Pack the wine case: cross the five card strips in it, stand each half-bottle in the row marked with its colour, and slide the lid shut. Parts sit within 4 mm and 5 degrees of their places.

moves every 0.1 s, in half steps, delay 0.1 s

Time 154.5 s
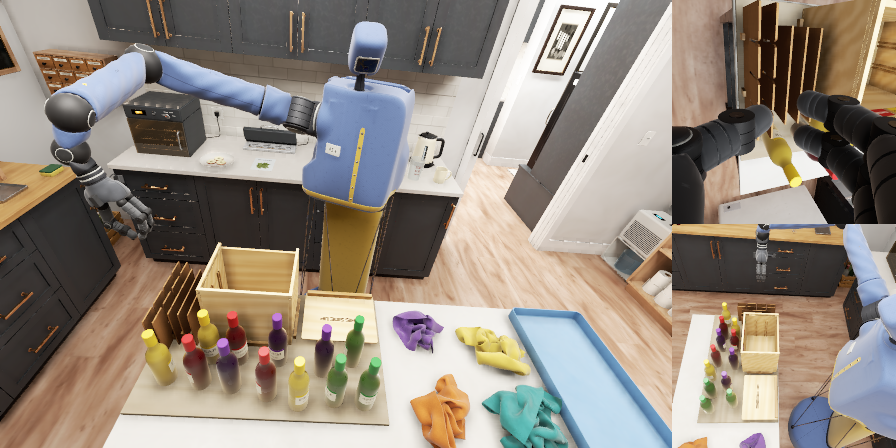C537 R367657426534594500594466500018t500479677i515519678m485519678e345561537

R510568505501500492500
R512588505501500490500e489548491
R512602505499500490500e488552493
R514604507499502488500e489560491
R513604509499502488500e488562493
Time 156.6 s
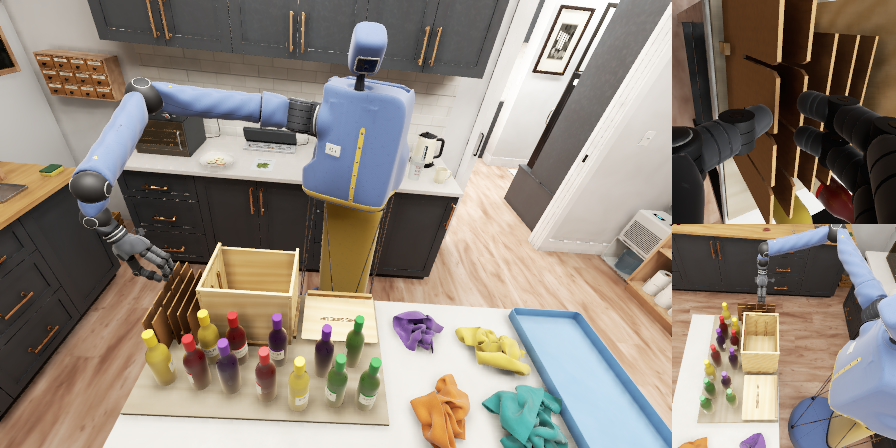C537 R373705428551586500586449500018t500479677i515519678m485519678e340587533

R506538500t500505500i500496500m500496500
R506534502
R504526504t500505500i500496500m500496500
R502512502t500505500i500495500m500495500
R502502502t500505500
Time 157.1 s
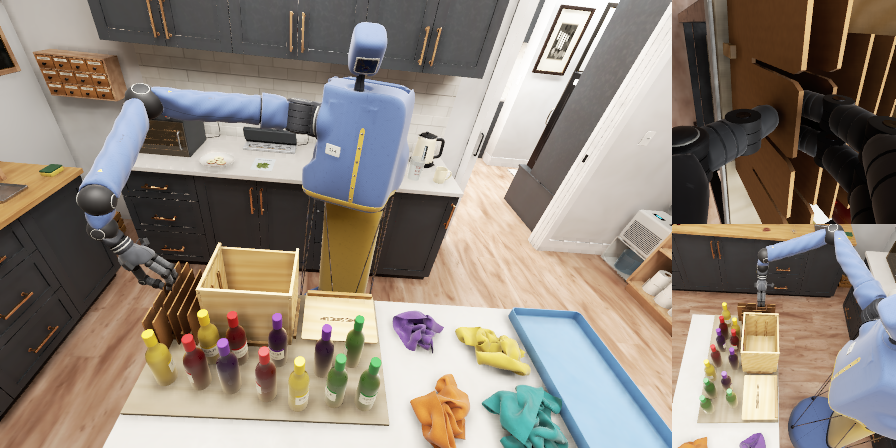C537 R374715428550587500587450500008t500485677i515515678m485515678e340590530

Rt500505500i500495500m500495500
Rt500503498i500499499m500498499
Rt500507497i500495498m500495498
Rt500511494i500492496m500492496
Rt500512494i500491496m500491496
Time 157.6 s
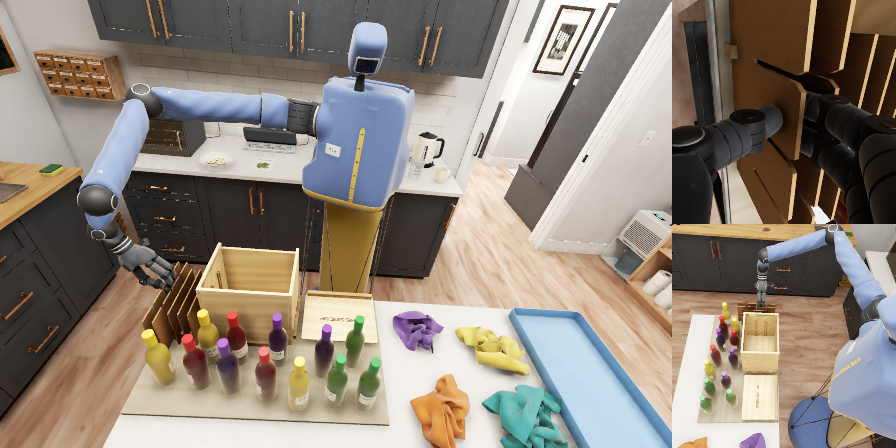C537 R374715428550587500587450500002t500488676i515513678m485513678e340591530

Rt500512494i500491496m500490496
Rt500512495i500491497
hold
hold
hold
hold
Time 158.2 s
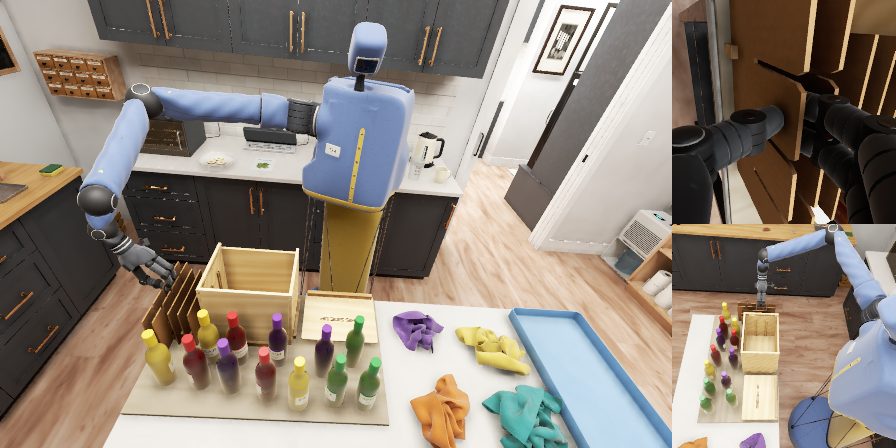C537 R374715428550587500587450500001t500488676i515512678m485512677e340591530

R502496502
hold
hold
R504496502
hold
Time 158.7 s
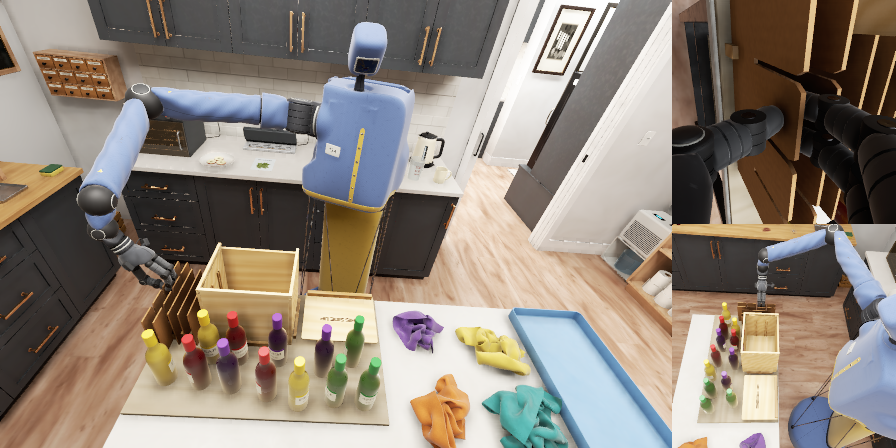C537 R373715428550587500587450500001t500488676i515512678m485512677e340590530

R504492502500500504500
R506486500499500512500
R508482501501500518500
R508480501500502520500
R508478501500502520500
